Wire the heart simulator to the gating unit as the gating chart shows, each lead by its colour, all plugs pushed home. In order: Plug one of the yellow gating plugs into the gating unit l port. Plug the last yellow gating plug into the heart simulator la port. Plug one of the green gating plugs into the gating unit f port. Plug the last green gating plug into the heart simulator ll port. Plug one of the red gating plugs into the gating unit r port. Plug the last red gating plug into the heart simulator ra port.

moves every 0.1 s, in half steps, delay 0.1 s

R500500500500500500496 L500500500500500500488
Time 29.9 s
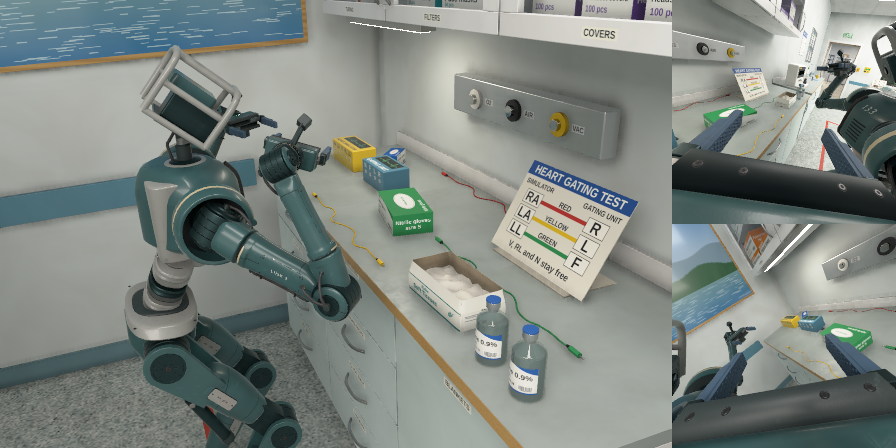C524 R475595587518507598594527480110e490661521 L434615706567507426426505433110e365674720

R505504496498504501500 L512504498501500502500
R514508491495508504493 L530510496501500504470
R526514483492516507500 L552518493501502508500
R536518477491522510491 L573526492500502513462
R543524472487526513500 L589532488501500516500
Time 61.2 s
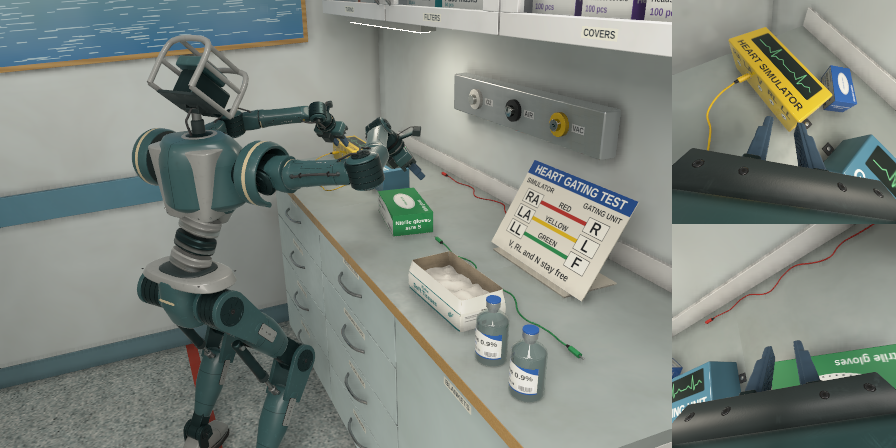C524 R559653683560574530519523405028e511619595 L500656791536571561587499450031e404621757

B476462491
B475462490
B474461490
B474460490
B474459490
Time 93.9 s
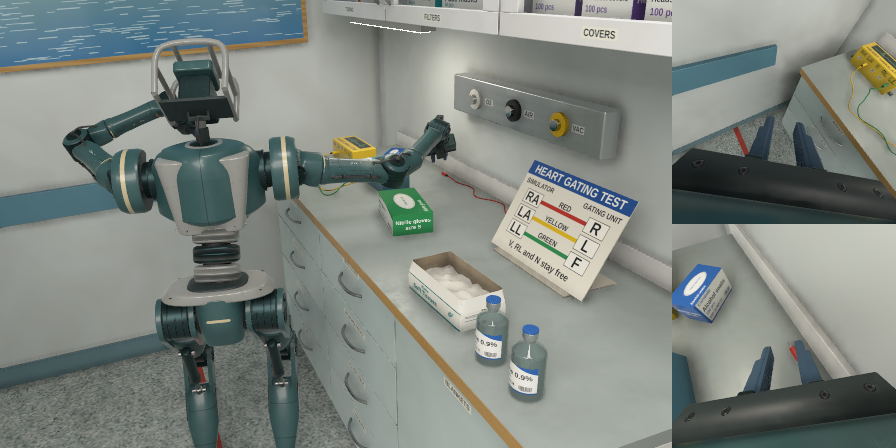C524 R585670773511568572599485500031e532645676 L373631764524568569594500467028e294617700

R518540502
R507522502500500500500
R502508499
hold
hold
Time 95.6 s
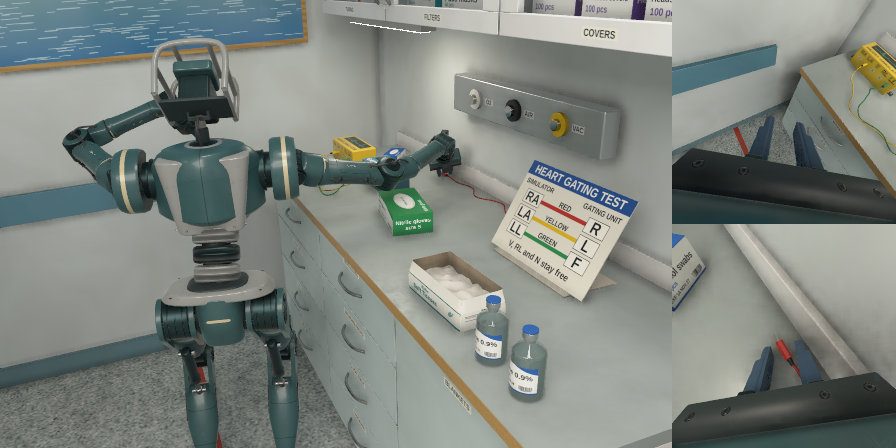C524 R589681775513570570599484497030e530649682 L373631764524568569594500467028e294617700

R500510500498500501470
hold
hold
hold
hold
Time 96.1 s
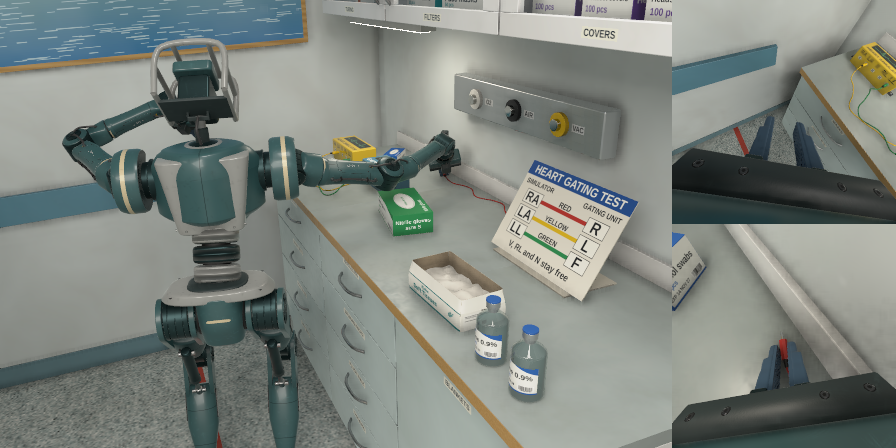C524 R589682775513570570599484497011e529649682 L373631764524568569594500467028e294617700

hold
R502504499
R499486496
R494464494
R485434488
R480420484498504501500
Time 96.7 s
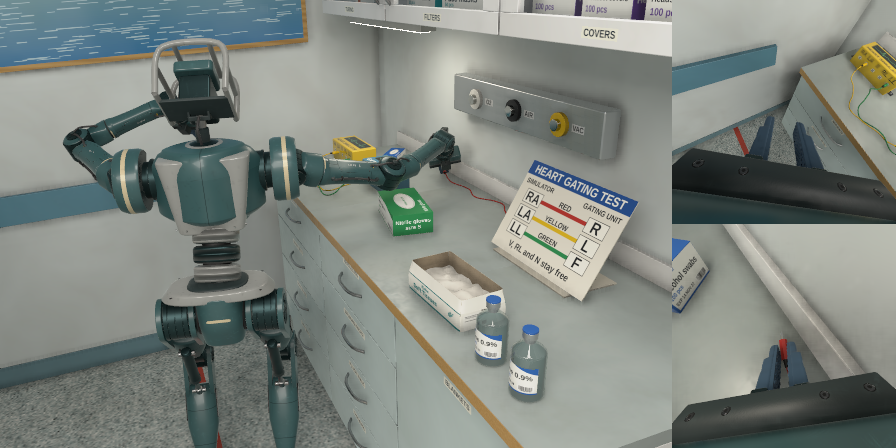C524 R587673773514570570599484497011e531647678 L373631764524568569594500467028e294617700

R476432481498508501500
R475456481497510503500
R471470483497510503500e512474460
R467470484494510502500e505494473
R459466478492514503500e500522481
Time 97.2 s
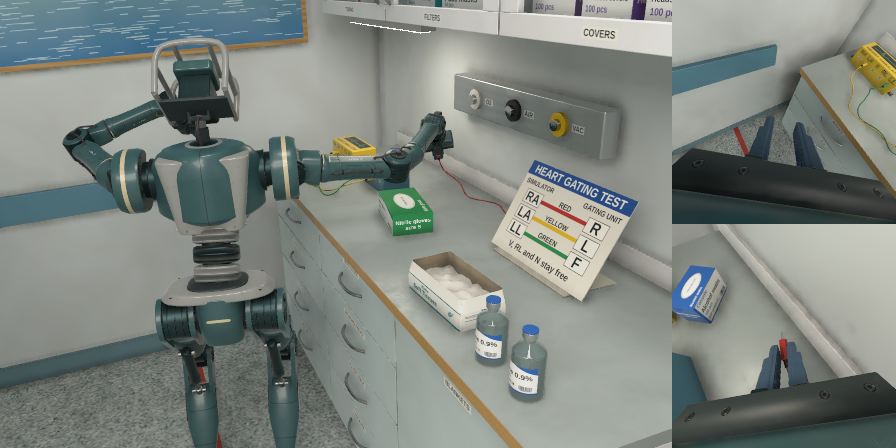C524 R580662769518573566598485489011e535639668 L373631764524568569594500467028e294617700

R441458465491522503500e497542484
R429450453489530504500
R423450448489536504500
R420454451489536504500
R419464454490536501500
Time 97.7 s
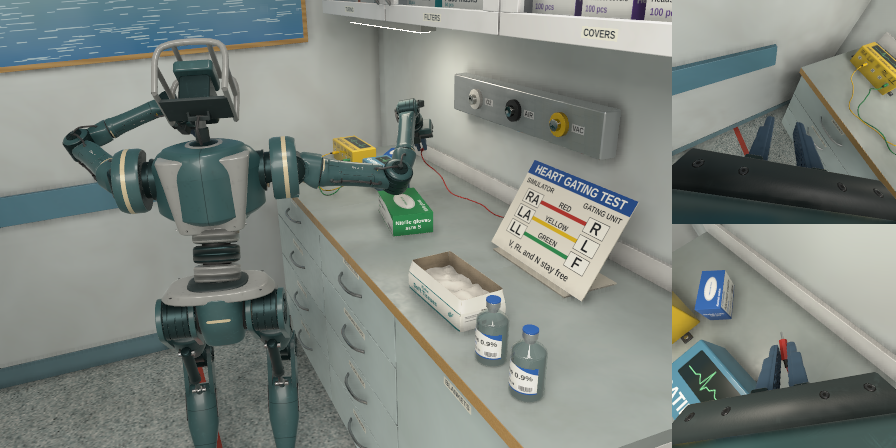C524 R563650758532578554593486465011e535646665 L373631764524568569594500467028e294617700

R418474458492538501500
R417486463494538500500
R419496469495538498500
R421506474499536496500
R423516478502536493500
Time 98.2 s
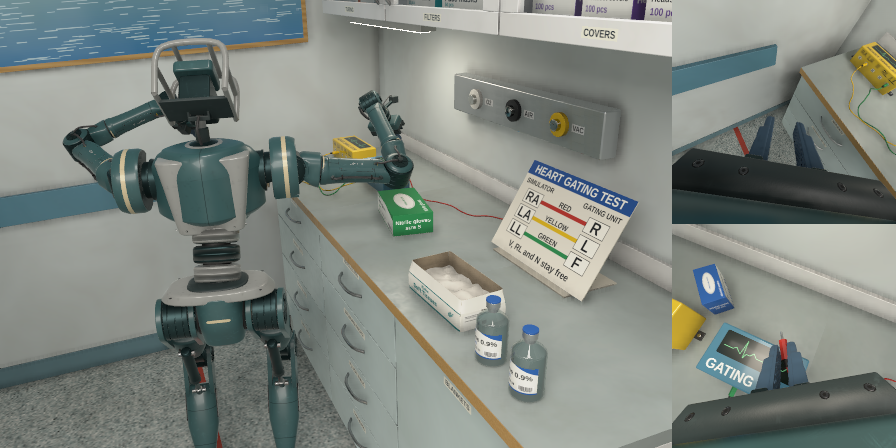C524 R542647749548579538576483437011e536639666 L373631764524568569594500467028e294617700

R424526482504536492500
R427530485504536492500
R429532484504538492500
R429532484506538492500
R427532485506536492500
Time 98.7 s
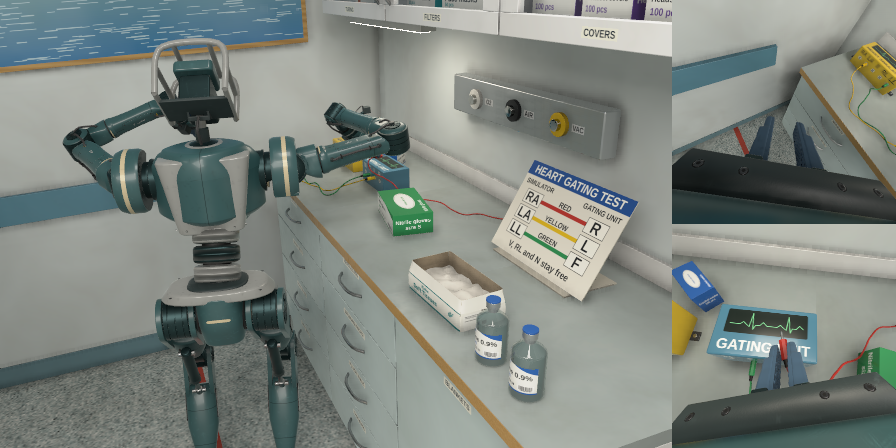C524 R523654745565573522550481416011e532611673 L373631764524568569594500467028e294617700

R438536481506530494500e453424565
R461546473504524494500e463452547
R486552467503516497500e484484522
R504550469
R512542473
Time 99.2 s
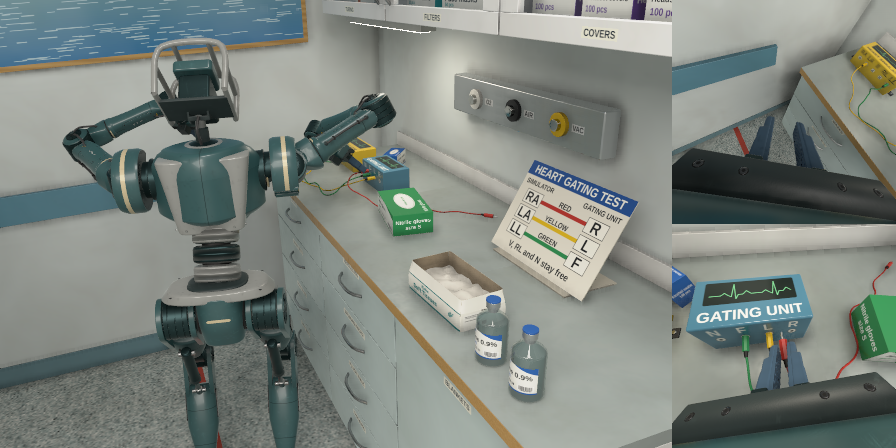C524 R514667737571570512533482407011e525601682 L373631764524568569594500467028e294617700

R515536476
R511526482
R506514492
hold
R500500500
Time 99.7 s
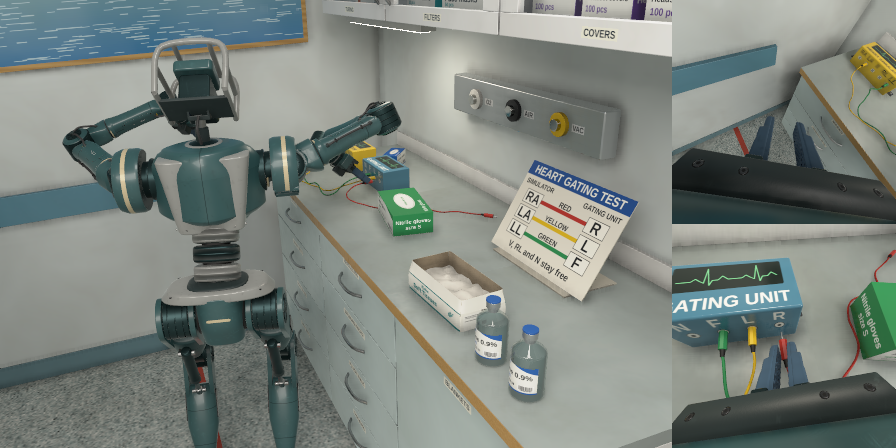C524 R516671734571570512533482407011e528605680 L373631764524568569594500467028e294617700

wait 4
R503500501
R505500502501502502500
R508500504
R508500504501502502500
R510500505500502500500
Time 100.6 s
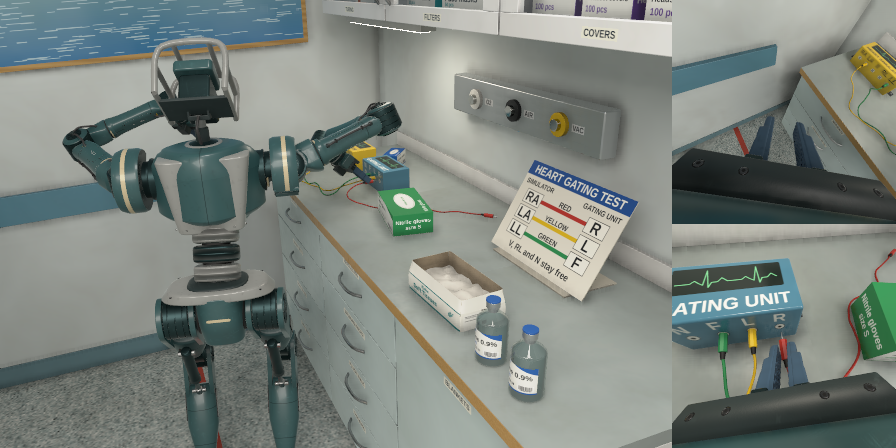C524 R517671735570570511533482407011e529606679 L373631764524568569594500467028e294617700

R510500505
R510502503
R510500503
R510500503
R512500504500500500500
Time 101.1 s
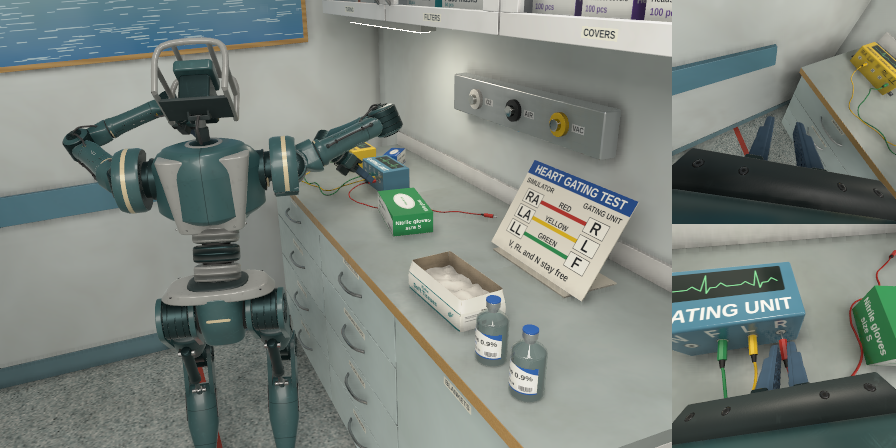C524 R520671736570571510532482407011e529607678 L373631764524568569594500467028e294617700

R515500507
R520500508
R524500509
R527502510501500497500
R527502510
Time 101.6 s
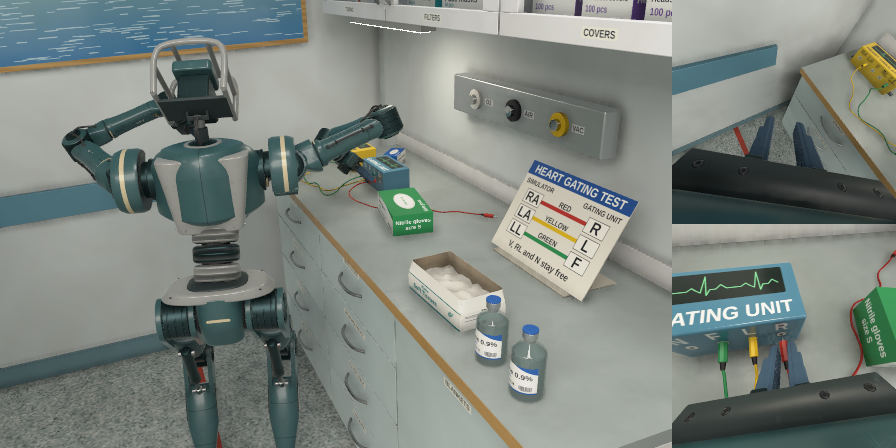C524 R521671736569572510532482407012e530608677 L373631764525568569594500467028e294617700

R525502511501502497500
R524502509501502497500
R524502509
R527502510501500497500
R527502510499500498500
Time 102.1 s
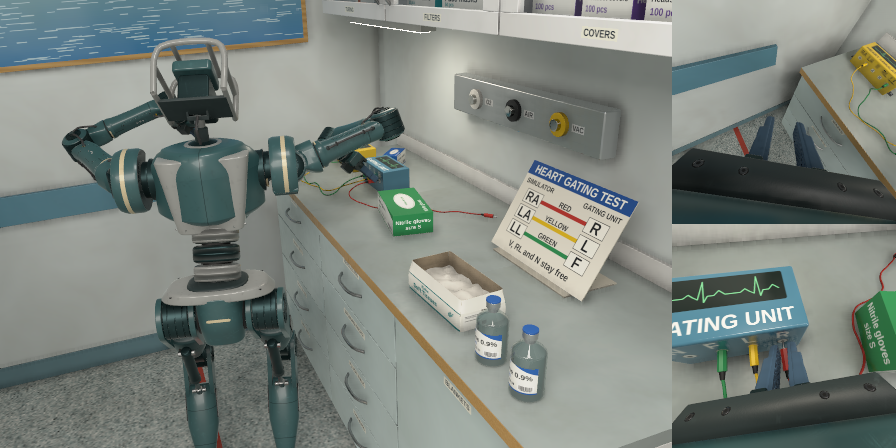C524 R523671737568573509532482407012e531610676 L373631764525568569594500467028e294617700

R527502510
R525502511501502497500
R502502499500500500500
hold
hold
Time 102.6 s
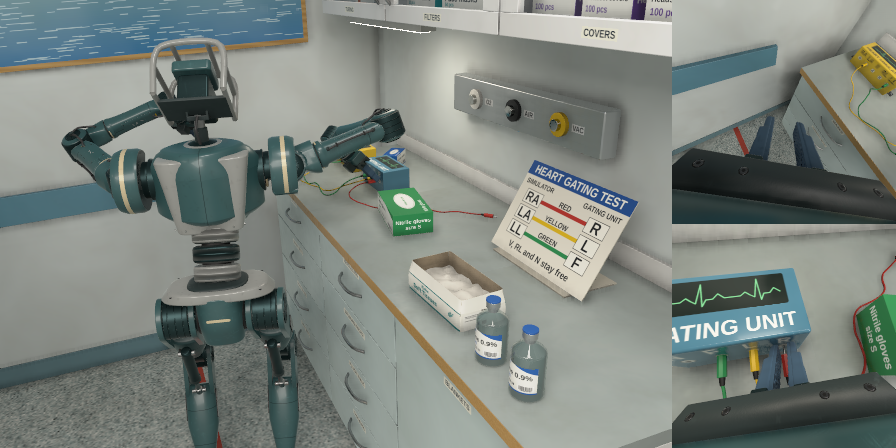C524 R524672737566574508532482407011e531610675 L373631764524568569594500467028e294617700

hold
R503500501
R501500502
R498500501
R496500499
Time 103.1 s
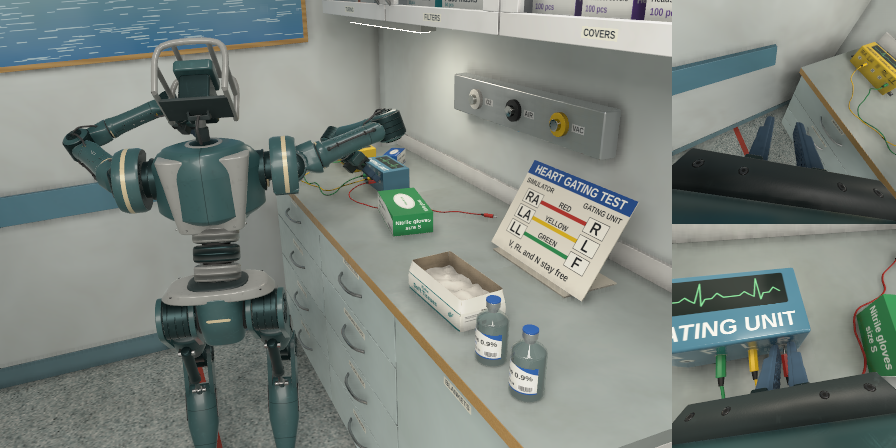C524 R525672737567574508532481407011e531610675 L373631764524568569594500467028e294617700

hold
hold
hold
R490504495502500499500
R479508488504500501500
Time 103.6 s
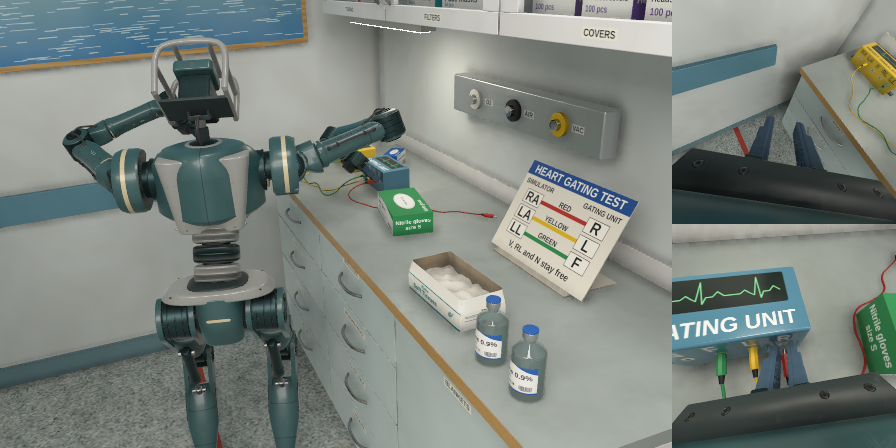C524 R524672737567574508532482407011e531610676 L373631764524568569594500467028e294617700

R485518486510500503500
R497530486515500506500
R504536488515500507500e521556463
R503534490513498506500e513536470
R502526495507498502500e506510485
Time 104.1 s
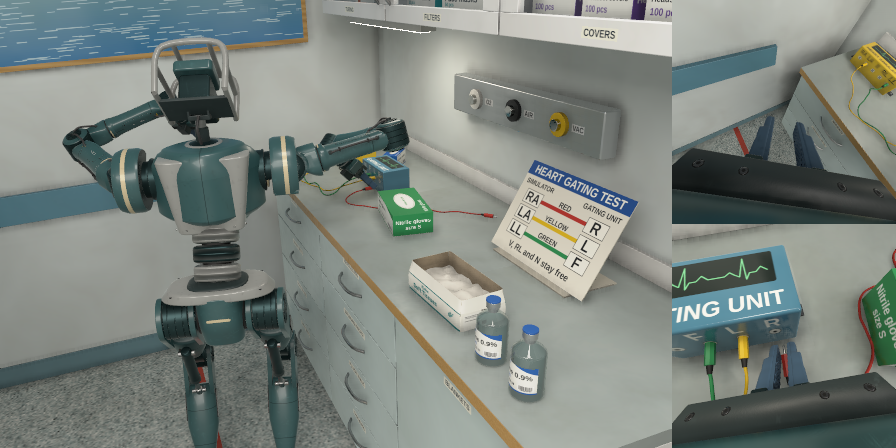C524 R522678734564575516533493406011e534619669 L373631764524568569594500467028e294617700

R501522497503500501519e497496503
R500514500500500500500
hold
hold
R500498500
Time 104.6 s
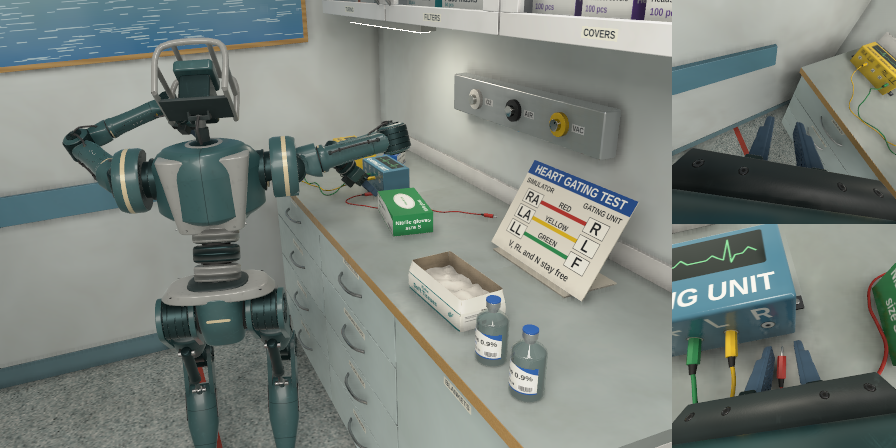C524 R522682734563575518534495406030e534618670 L373631764524568569594500467028e294617700

R497490499
R490480497502500499500
R483480493505500496500
R480488492509500495500
R480494492511500494500
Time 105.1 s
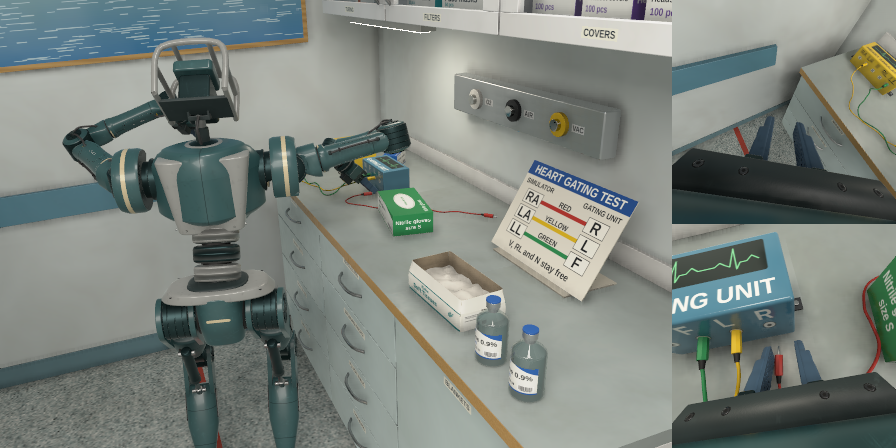C524 R519679733564574520534496406030e534617670 L373631764524568569594500467028e294617700

R483496493509500495500
R490498495
R496500499
R500500500500500500500
R500500500
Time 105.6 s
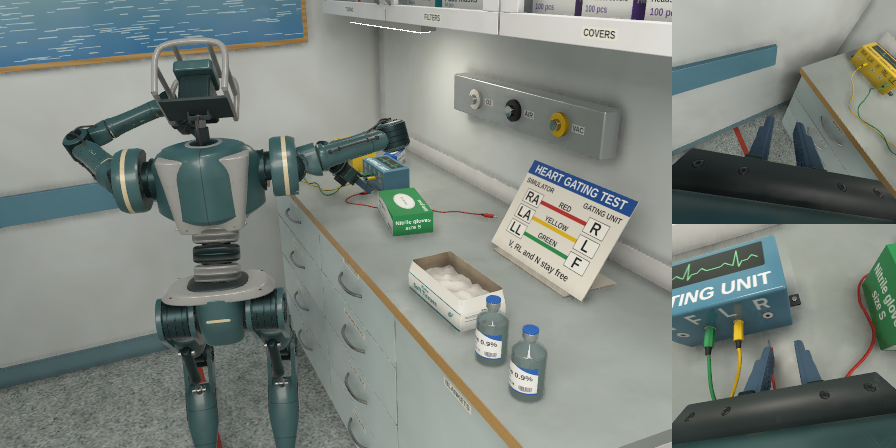C524 R516678732566571524533500406030e534616671 L373631764524568569594500467028e294617700

hold
hold
hold
hold
hold
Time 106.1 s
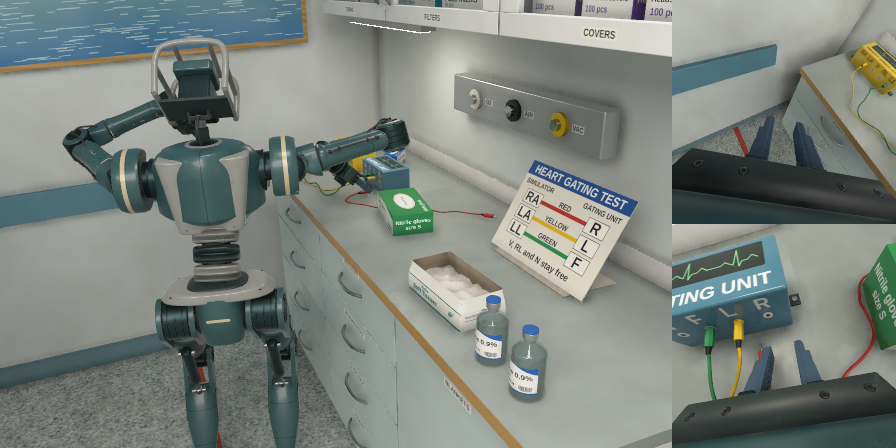C524 R516678732566571524533500406030e534616671 L373631764524568569594500467028e294617700

hold
hold
hold
hold
hold
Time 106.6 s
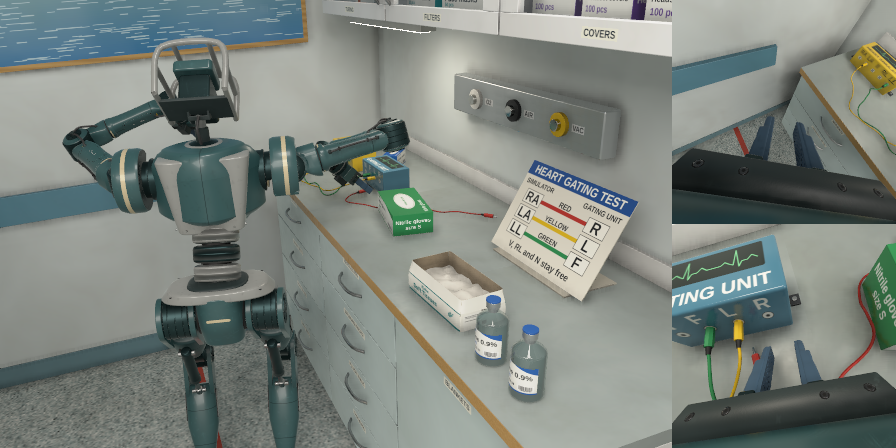C524 R516678732566571524533500406030e534616671 L373631764524568569594500467028e294617700

hold
hold
R491500505501494497500
R481502513501488497497
R470502519501482497500
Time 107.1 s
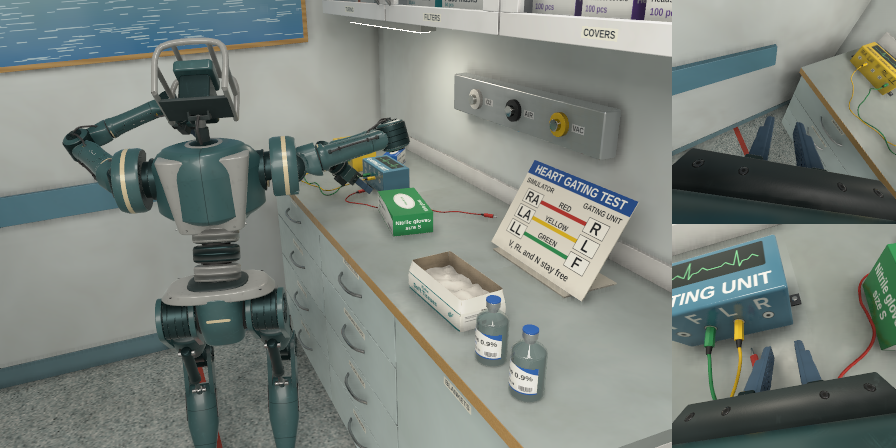C524 R515678733566570527537500407027e533615673 L373631764524568569594500467028e294617700

R463502521501478497500
R460502520501478497500
R465504521501480497500
R481508519500484500500
R498512518500490500500
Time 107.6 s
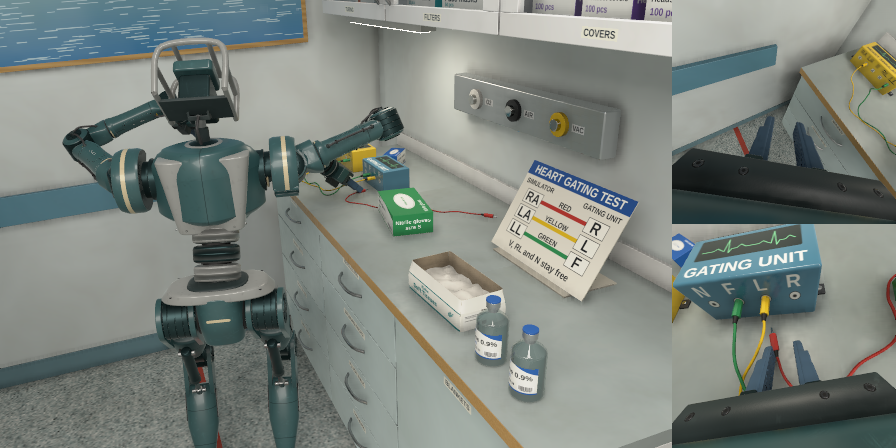C524 R506679738562568538553500415027e529609680 L373631764524568569594500467028e294617700

R511514513
R515514512
R517512511
R516510509
R508508506
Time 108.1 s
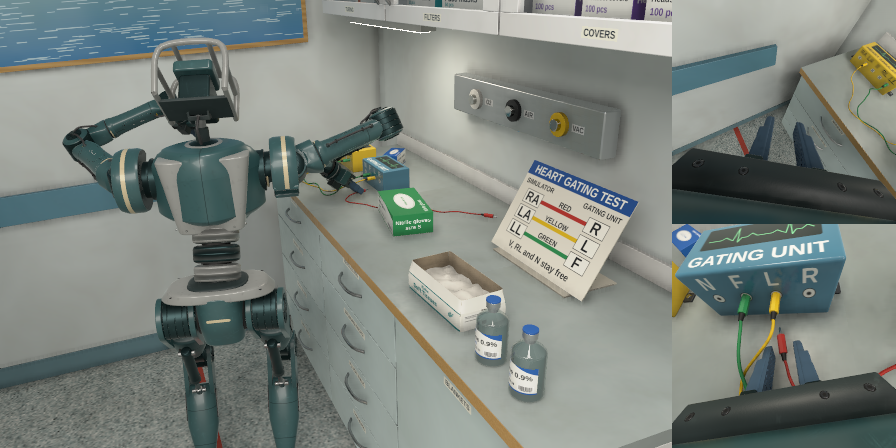C524 R510682741561568540554500416027e530610680 L373631764524568569594500467028e294617700

R505506502500500500473
hold
hold
hold
R505504496
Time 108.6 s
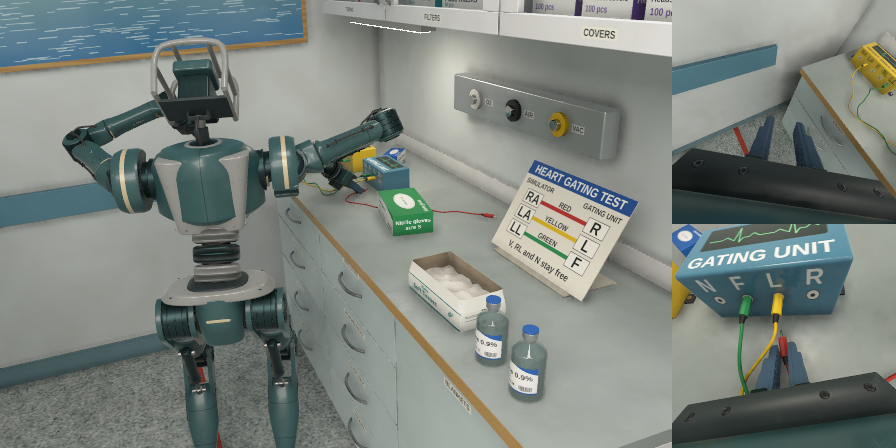C524 R510682742561568540555500416011e530611680 L373631764524568569594500467028e294617700

R506496487497504499500
R509488478496508499500
R512480468492514496500
R515478463490520495500
R518472473489522493500
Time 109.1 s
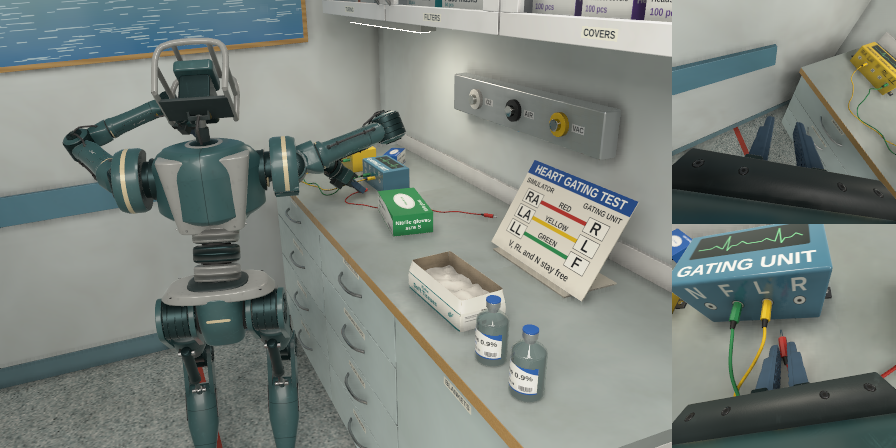C524 R512680736565568533549496413011e531611677 L373631764524568569594500467028e294617700

R519466487492522494500
R514464497492518496500
R509470501492514496500
hold
R503496501499504498500
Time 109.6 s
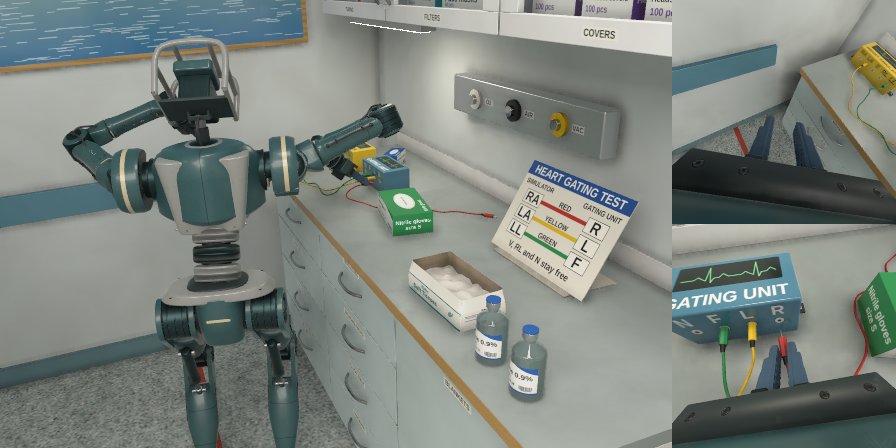C524 R516672734572568517534488407011e528606679 L373631764524568569594500467028e294617700

hold
R500500500500500500500
R500500500
hold
hold
R503500501
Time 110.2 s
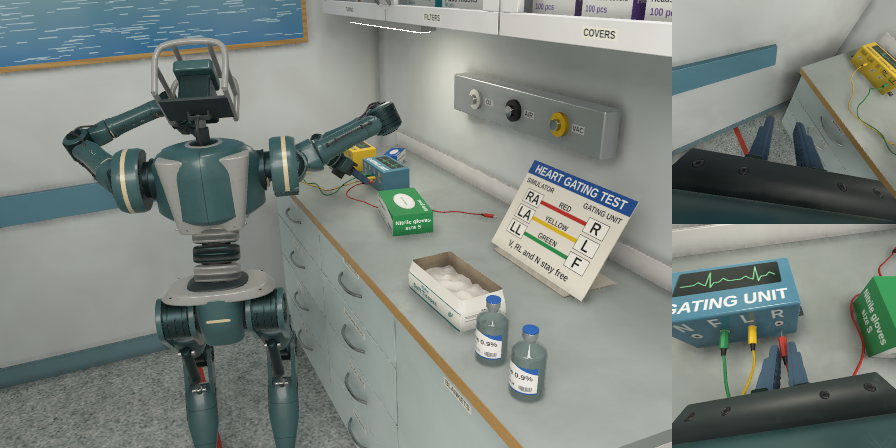C524 R516672734572568517533488406011e528606679 L373631764524568569594500467028e294617700

R505500502499500503500
R508502504499500504500
R508502506
R510500505501500502500
R510500503
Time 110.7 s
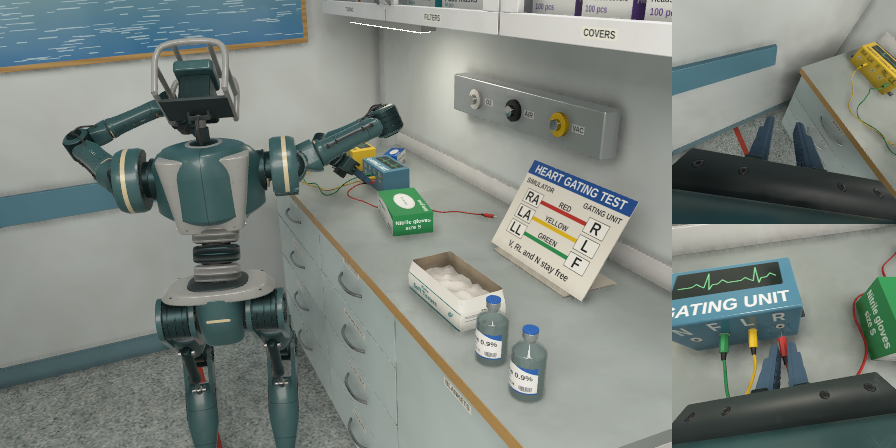C524 R518672735570569516533488406011e530607677 L373631764524568569594500467028e294617700

R510500503
R510500503
R510500503
hold
R503500501500500500500
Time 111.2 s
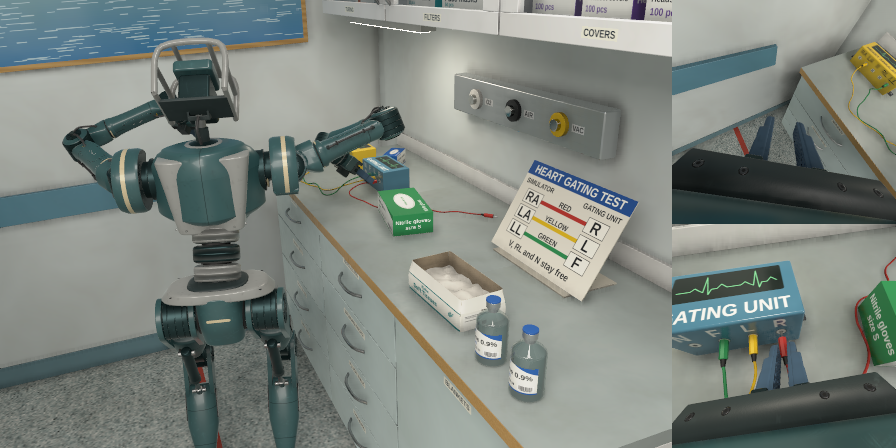C524 R520672736570570516533488406011e530609676 L373631764524568569594500467028e294617700

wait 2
R503500501
R507500502
R512500504
R515500506
R515500506
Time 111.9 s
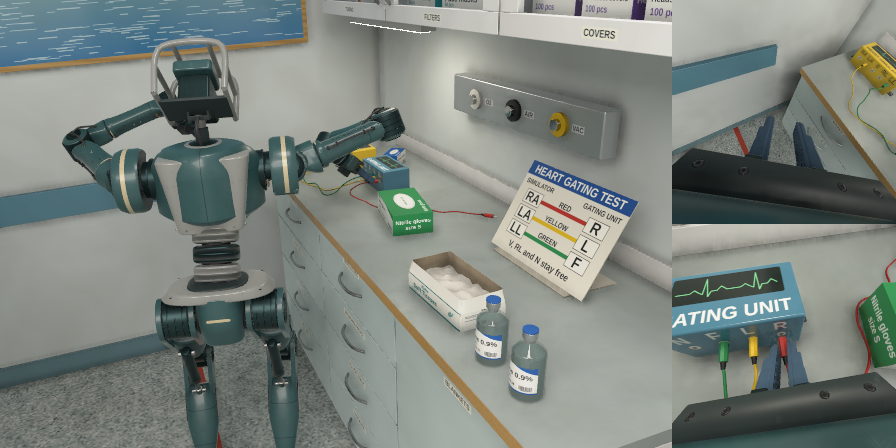C524 R521672736569570516534488407011e531609675 L373631764524568569594500467028e294617700

R517500507
R522500507
R525500511
R527500510501502497500
R527500510
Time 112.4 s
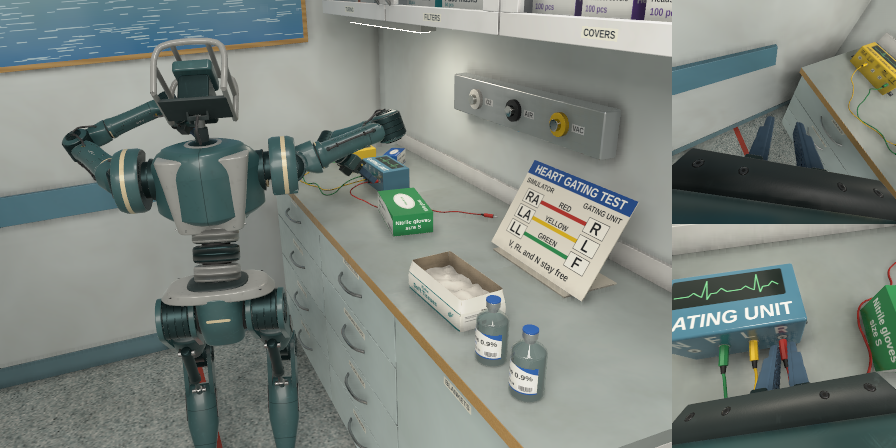C524 R522672737568571516534488407011e532611674 L373631764525568569594500467028e294617700

R500502500500500500500
hold
hold
hold
hold
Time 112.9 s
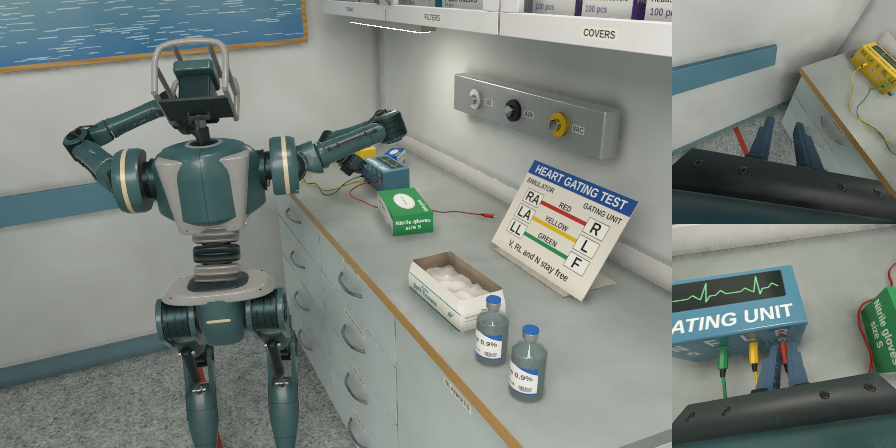C524 R522672737569571516534488407011e532610674 L373631764524568569594500467028e294617700

R495502498
R492502496
hold
R497502499500500500500
hold
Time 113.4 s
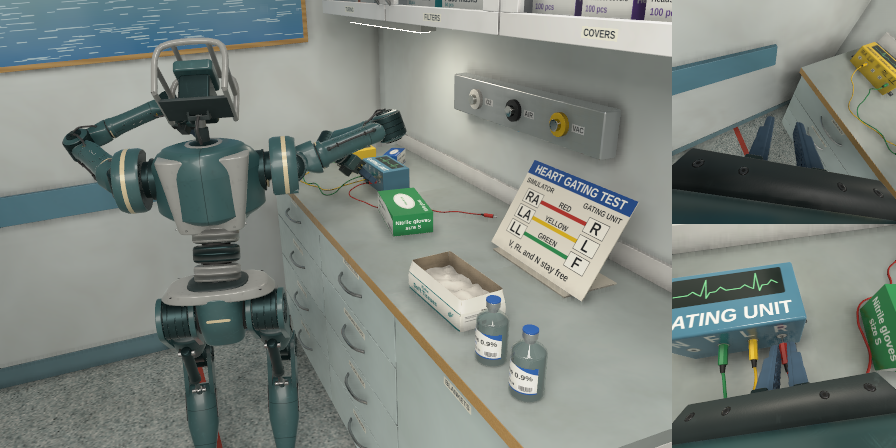C524 R521672736569571516534488407011e531610674 L373631764524568569594500467028e294617700

hold
R503500501501500497500
R503500503502500495500
R505500502
R505500502
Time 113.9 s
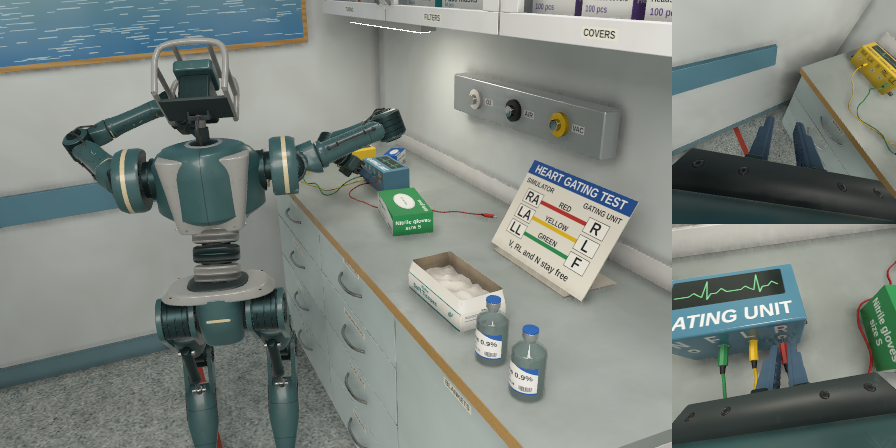C524 R522672736570569516534488407011e531609675 L373631764524568569594500467028e294617700

R507500502
R507500502
hold
R505500502
hold
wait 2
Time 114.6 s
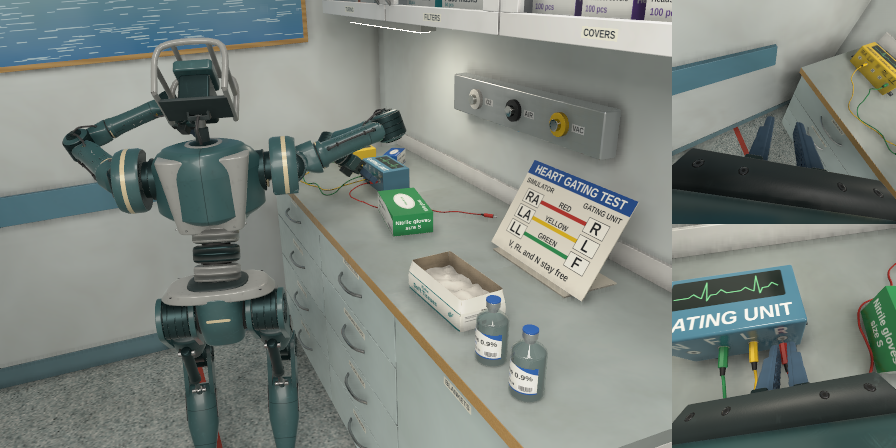C524 R522672737570570517534488407011e531610675 L373631764524568569594500467028e294617700

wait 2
R510500503501500496500
R512500504
R515500506501500496500
R515500506
R517500507503500497500
R519500506
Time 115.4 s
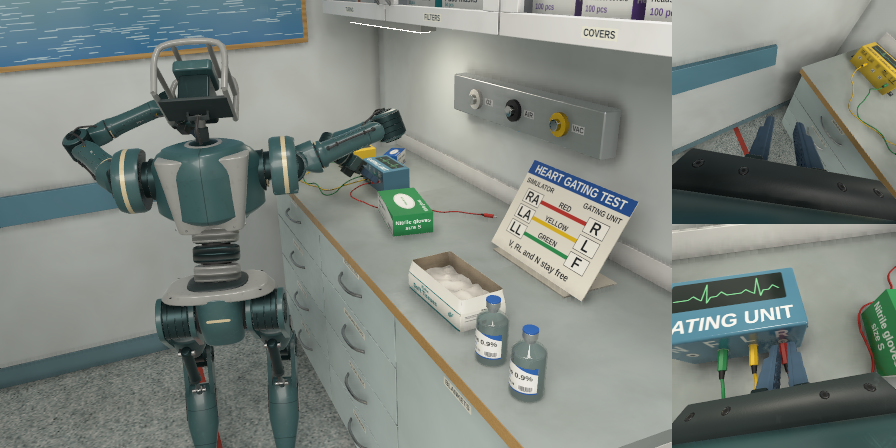C524 R523672737571569517534488407011e531610674 L373631764524568569594500467028e294617700

hold
R510500503501500496500
hold
hold
hold
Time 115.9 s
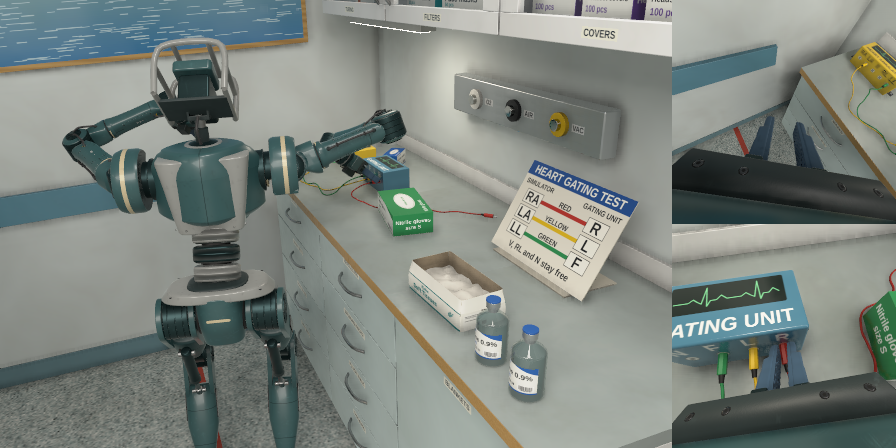C524 R524672737571568517534488407011e532611674 L373631764524568569594500467028e294617700

hold
hold
R504500501500500500500
R500500500
R499500498500500500500
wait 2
R499500498500500500517
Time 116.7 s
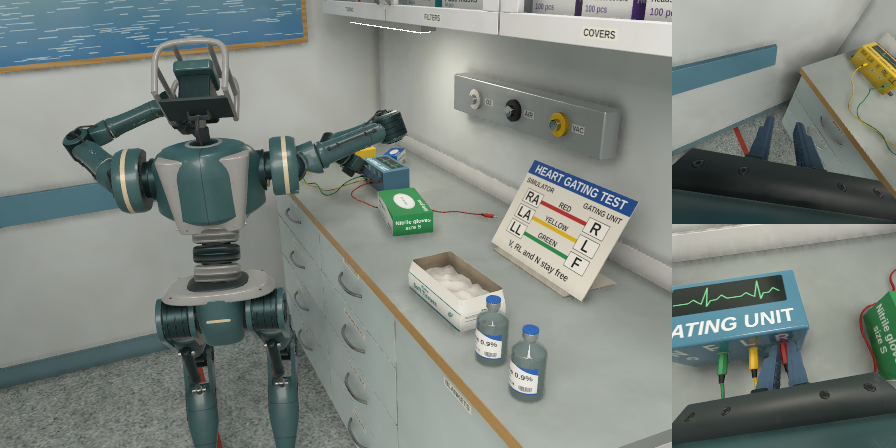C524 R524672737571568517534488407011e532611674 L373631764524568569594500467028e294617700

hold
hold
hold
R498496501
R494480502
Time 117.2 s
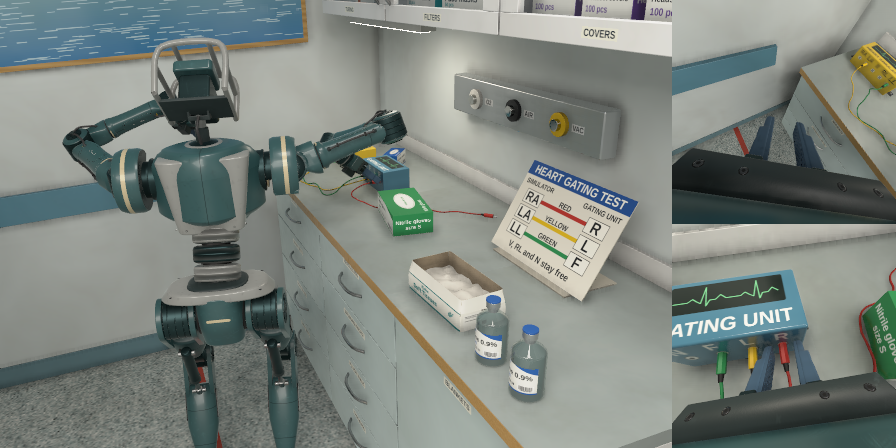C524 R524672737571568517534488407028e532611674 L373631764524568569594500467028e294617700

R488460502
R486444503
R489434504e490460491
R503424508503500501500e487454481
R521416512505500502500e491458467
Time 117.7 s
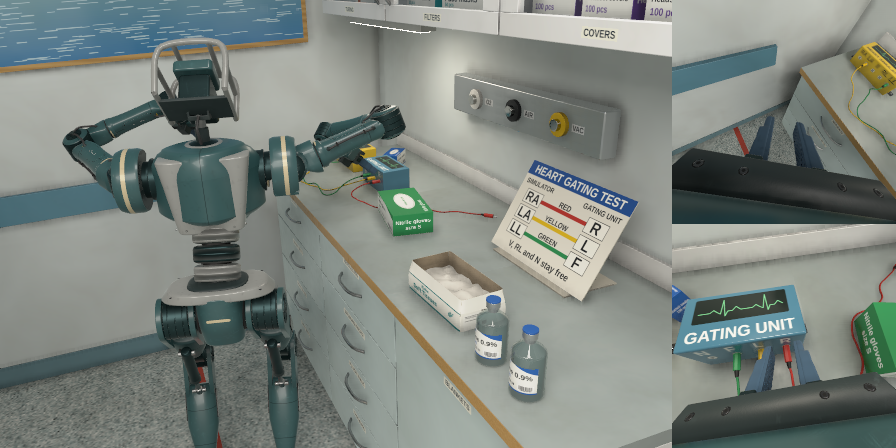C524 R522657738571568518534489407028e530603672 L373631764524568569594500467028e294617700

R544416517507498502500e500478458
R560416520508498504500
R568420519508500504500
R573422515510502503503
R581430502509506501500
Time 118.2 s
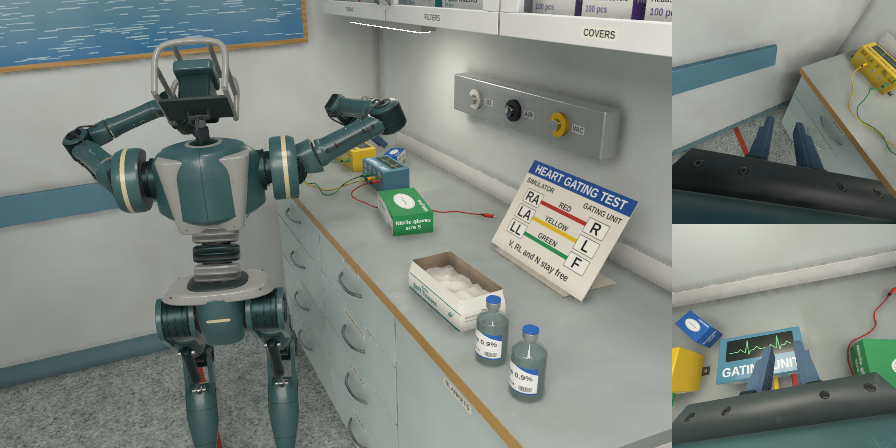C524 R537636742568569523535497406031e531601662 L373631764524568569594500467028e294617700

R587446483509510501500
R589474459507518502500
R587500438505526502500
R578524425501530502500
R569538419498530501500
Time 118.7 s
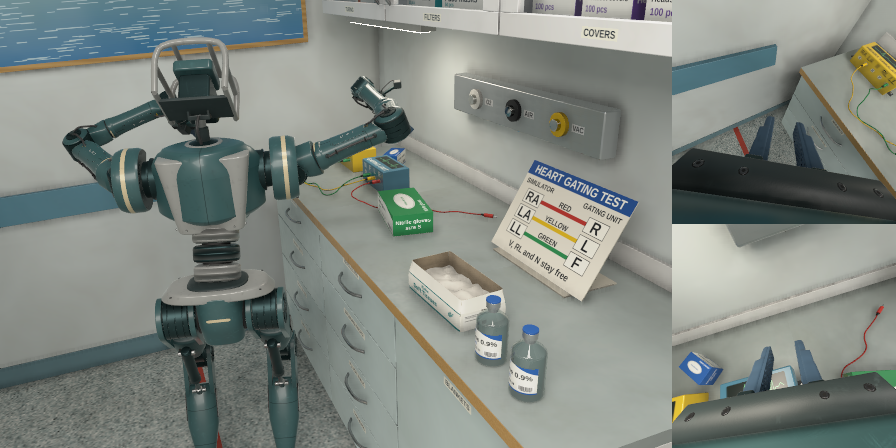C524 R557630733569570517521503402031e532604650 L373631764524568569594500467028e294617700

R562546415498532501500
R561546413498532501500
R561546413498532501500
R562546415498532501500
R561548418500532500500
